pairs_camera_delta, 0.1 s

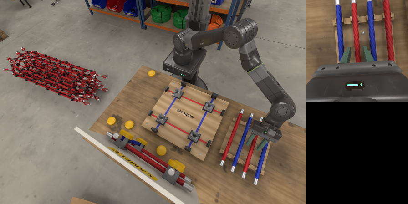R 496 213 729, -17 83 54, -84 -41 36, 38. Base. Camera 817, -12 -51 -85

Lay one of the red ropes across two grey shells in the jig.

position x=+0 y=+0 z=+0 rotation rx=-0.1 ry=+0.0 rz=+0.0 grip=-38 | base forward=+0 left=+0 turn_left=+0.0
